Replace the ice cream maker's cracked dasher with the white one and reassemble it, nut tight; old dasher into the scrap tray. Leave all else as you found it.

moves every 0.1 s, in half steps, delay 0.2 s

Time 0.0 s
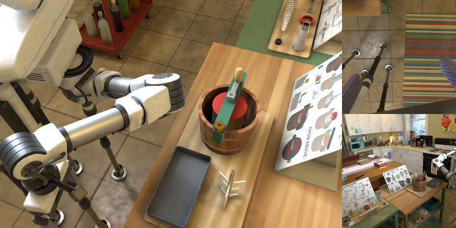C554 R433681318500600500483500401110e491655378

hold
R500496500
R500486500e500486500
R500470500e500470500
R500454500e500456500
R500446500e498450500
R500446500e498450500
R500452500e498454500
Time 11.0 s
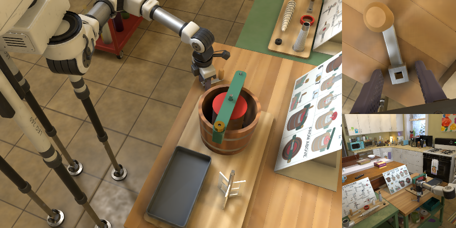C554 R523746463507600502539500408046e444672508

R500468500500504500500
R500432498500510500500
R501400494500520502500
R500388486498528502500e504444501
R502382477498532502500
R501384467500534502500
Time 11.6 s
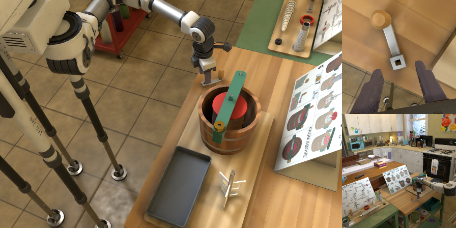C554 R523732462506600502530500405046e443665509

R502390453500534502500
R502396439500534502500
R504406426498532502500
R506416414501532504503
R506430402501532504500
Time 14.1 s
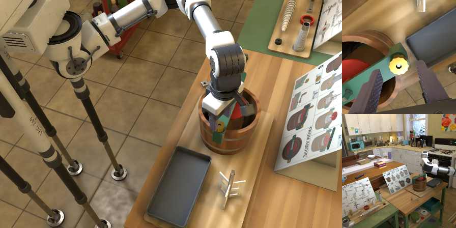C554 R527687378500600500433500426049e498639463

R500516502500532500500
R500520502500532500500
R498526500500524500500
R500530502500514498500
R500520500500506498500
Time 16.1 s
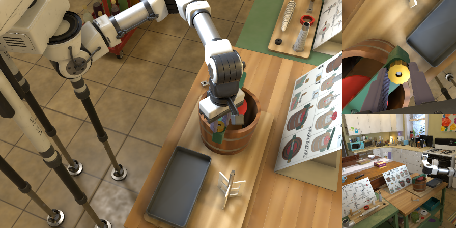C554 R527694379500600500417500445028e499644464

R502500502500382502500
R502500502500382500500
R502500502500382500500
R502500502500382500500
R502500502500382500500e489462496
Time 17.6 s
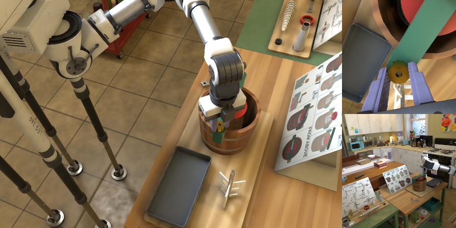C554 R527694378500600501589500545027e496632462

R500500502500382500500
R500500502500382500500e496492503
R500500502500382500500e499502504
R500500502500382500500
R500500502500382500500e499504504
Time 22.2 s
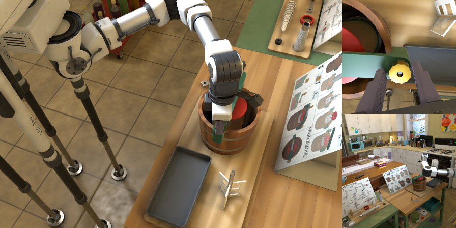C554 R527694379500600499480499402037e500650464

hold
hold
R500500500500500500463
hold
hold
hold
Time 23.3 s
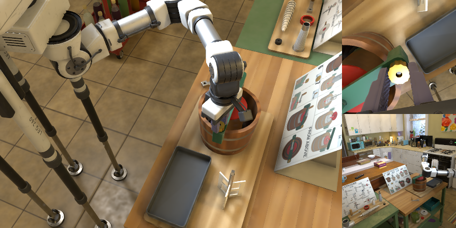C554 R527694379500600499432499427027e501653463

R500500502500384500500
R500500502500378500500
R500500502500378502500
R500500502500378502500
R500500502500378502500
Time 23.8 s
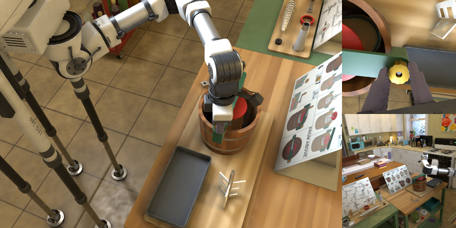C554 R527694379501600500507500400027e499644464

R500500502500376502500e496480499
R500500502500376502500
R500500502500378502500
R500500502500378500500
R500500502500378502500
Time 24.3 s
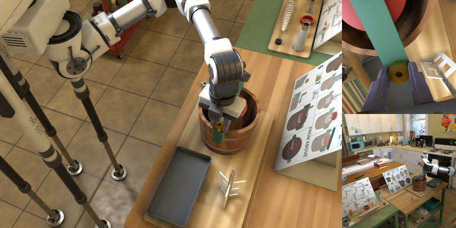C554 R527694378501600500590500456027e498638463

R500500502500378502500
R500500502500378502500e495484497
R500500502500378502500e498496500
R500500502500378502500e503514506
R500500502500378502500
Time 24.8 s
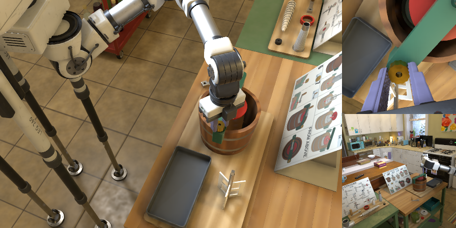C554 R527694378500600501583500556027e496631463

R500500502500378502500e501506504
R500500502500380500500e501506504
R500500502500380500500
R500500502498378500500e496496503
R500500502498378500500e498502502
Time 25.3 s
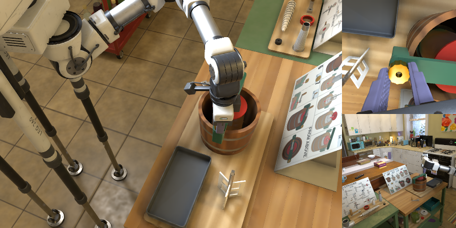C554 R527693379500600500493500600027e496632463

R500500502498378500500e499504504
R500500502500378500500e501506504
R500500502500378500500
R500500502500388500500e494484499
R500500502500426500500
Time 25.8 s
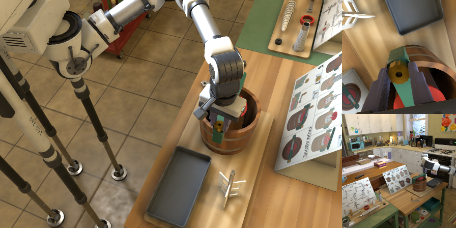C554 R527693379500600500410500544027e496632463

R500500502500468500500
hold
hold
R500500502500500500510
hold
hold
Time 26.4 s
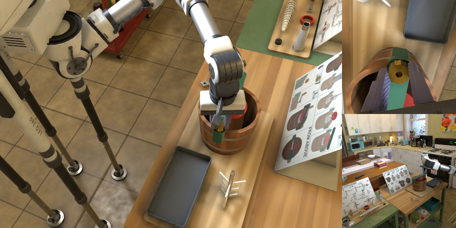C554 R527693379500600500400500501027e495629463

hold
R500500498500510500500
R500500498500548500500
R500500498500590500500
R500500500500616500500
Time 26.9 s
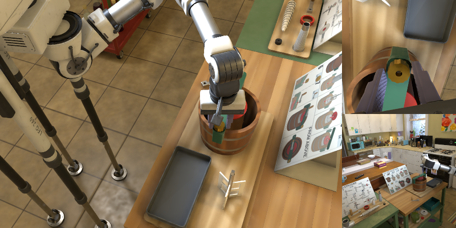C554 R527693379500600500400500506037e495630463

R500500500500620500500
R500500500500622500500e511538504
R500500500500622500500
R500500500500622500500
R500500500500620500500
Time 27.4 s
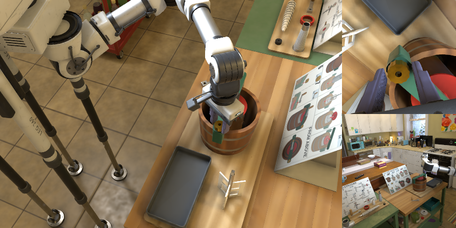C554 R527693379499600500450500587037e497637463

R500500500500620500500
R500500500500620500500
R500500500500622500500
R500502500500622498500
R500500500500622498500e506528499
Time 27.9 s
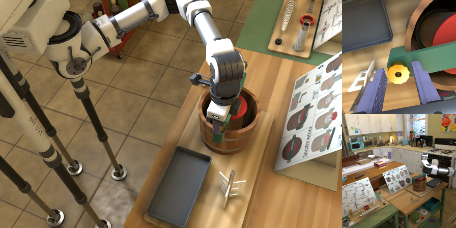C554 R527693379499600501549500587037e499644463

R500500500500620500500
R500500500500620500500
R500502500500620500500e496488503
R500500500500622500500
R500498500500622500500
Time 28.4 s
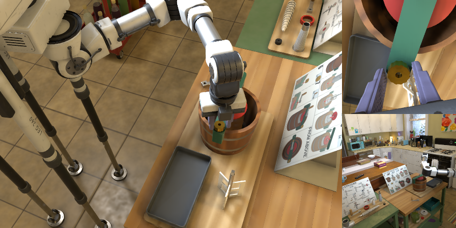C554 R527693379500600500600500501037e500650463

R500500500500622500500
R500502500500620500500e498498502
R500500500500620500500e496484503
R500498500500620500500
R500500500500622498500
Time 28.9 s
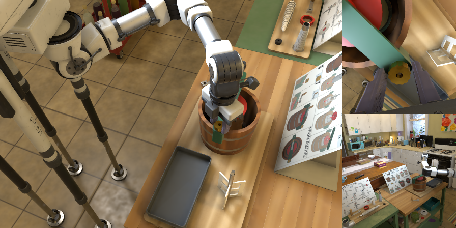C554 R527694379500600500551500414037e500650463

R500502500500622498500
R500500500500622500500e498498502
R500500500500612500500e498482498
R500500500500574500500
R500500500500532500500
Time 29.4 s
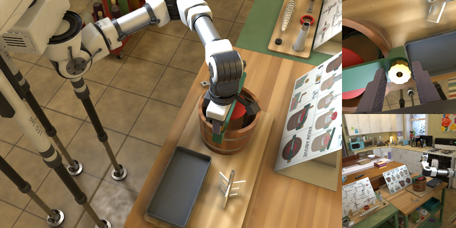C554 R527693379500600499451500413037e500650464

hold
R500500500500500500463
hold
hold
hold
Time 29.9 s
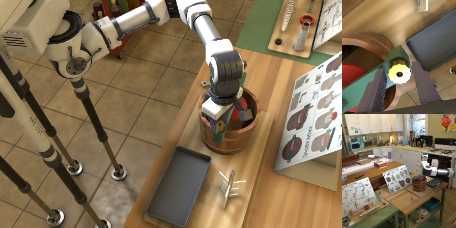C554 R527693379500600499432499427034e500648464

R500500500500492500500
R500500500500452500500
R500500502502410500500
R502500502500384500500
R502500502500380500500
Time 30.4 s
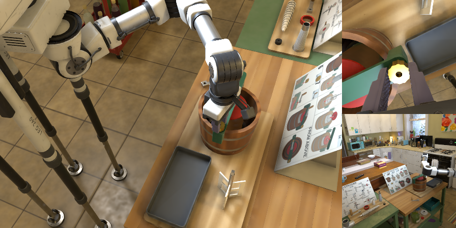C554 R527693379500600499448499414027e500648464

R502500502500378500500
R502500502500378500500
R500500502500378502500
R500500502500380502500
R500500502500380502500
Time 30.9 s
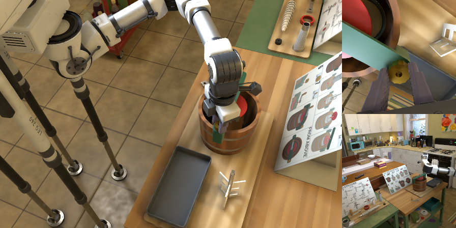C554 R527693378501600500547499412027e498641464

R500500502500378502500
R500500502500378502500
R501500504500378502500
R501500504500378502500e496488499
R500500502500378502500e498496500
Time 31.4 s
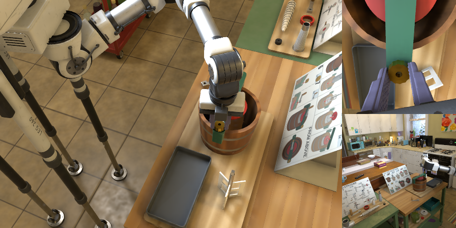C554 R527693378501600500600499496027e496634463

R500500502500378502500e500500500
R500500502500378502500e502506502
R500500502500378502500
R498500502498380502500e499504504
R498500502498380500500e499506504
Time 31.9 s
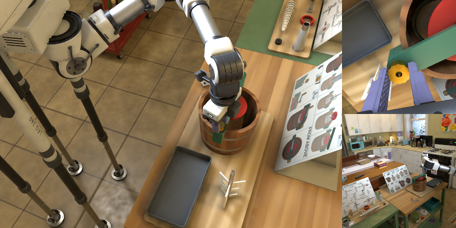C554 R527693378500600501553499585027e496632462

R498500502500378500500
R498498502500378502500e500504502
R500500502500378500500e501504504
R500498502498380500500e498500502
R500498500498378500500e500502502
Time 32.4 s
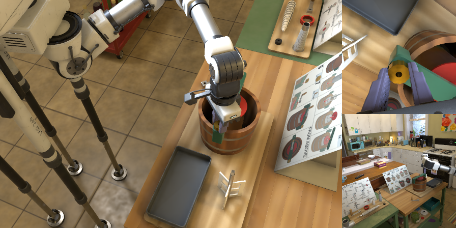C554 R527693379500600500453500588027e495631463

R500498500500378500500
R500498500500386500500
R500498500500426500500e493482497
R500500500500468500500
hold
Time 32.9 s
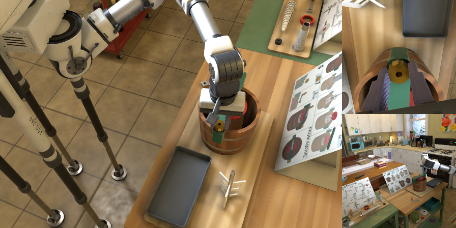C554 R527693379500600500400500507027e495629463

hold
R500500500500500500510
hold
hold
hold
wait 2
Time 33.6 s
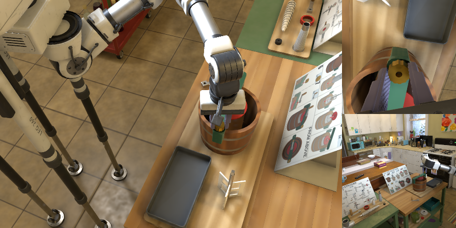C554 R527693379500600500400500501032e495629463

R500500500500508500500
R500500500500548500500
R500500500500590500500
R500500500500616500500
R500500500500620500500
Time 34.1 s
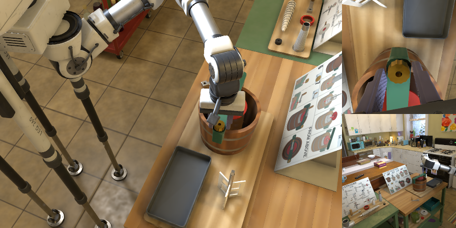C554 R527693379500600500402500522037e495630463

R500500500500620500500
R500500500500620500500e511536502
R500500500500622500500
R500500500500622500500
R500500502500622500500
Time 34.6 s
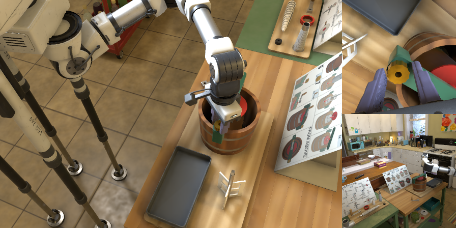C554 R527693379499600500469500595037e497638463

R500500500500620500500
R500500500500620500500
R500502500500620500500
R500500500500622498500
R500500500500622500500e506530499
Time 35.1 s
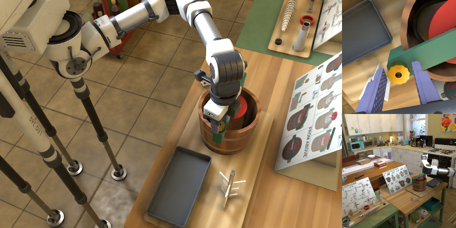C554 R527693379499600501566500575037e499645463

R500500500500622500500e504520499
R502500500500620500500e498492500
R500500500500620500500
R498500500500620500500
R500500498500622500500
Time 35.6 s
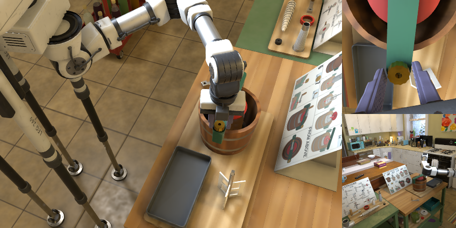C554 R527693379500600501598500480037e500648463

R502500500500622500500e498494502
R500500500500622500500e496484503
R500500502500620500500
R500500500500620500500
R500500500500620500500
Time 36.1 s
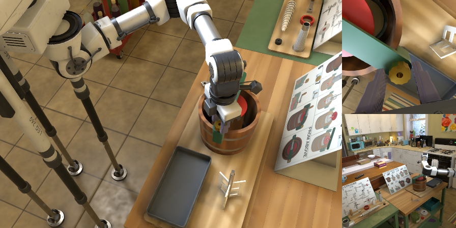C554 R527693379501600500531500405037e500648463

R500500498500622500500e498488500
R498500498500614500500
R500500500500574498500
R500500500500532500500
R502500500500506500500
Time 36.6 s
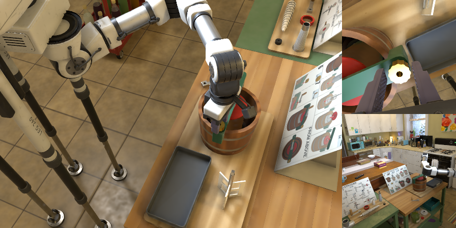C554 R527693379500600500437500422037e500648463

R500500500500500500463
hold
hold
hold
hold
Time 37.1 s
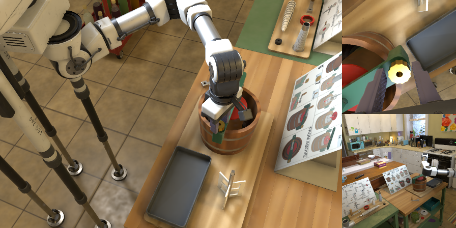C554 R527693379500600500432500427037e500649464

hold
R500500502500492500500
R500500502500454500500
R500500502500410500500
R500500502500384500500
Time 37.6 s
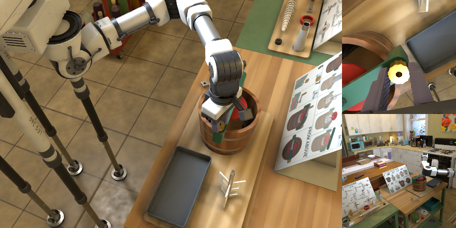C554 R527693379500600499435500424027e500649464

R500500502500378500500
R500500502500378500500e493466497
R500500502500378500500
R500500502500376500500
R500500502500376502500
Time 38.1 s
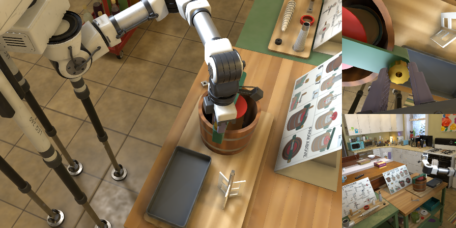C554 R527693379501600500527500404027e499643464

R500498502500378502500
R500498502500378500500
R500498502500378500500
R500498502500378500500
R500498502500378500500e496490501
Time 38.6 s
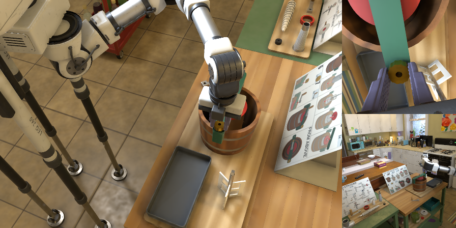C554 R527693378501600501597500476027e497635463

R500498502500378500500e498498502
R500498502500378500500e498498502
R500498502500378500500e500502502
R500498502500378500500
R500498502498378500500e499502504
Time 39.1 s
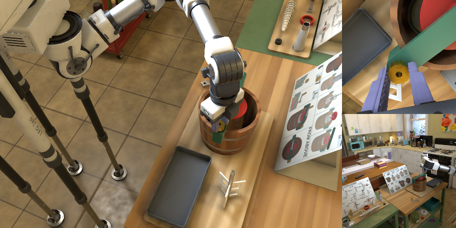C554 R527693378500600501570499572027e496632462

R500498502498378500500e499504504
R500498502500378500500
R500498502500378500500e500504502
R500498502500378500500
R500498502498380500500e498500502
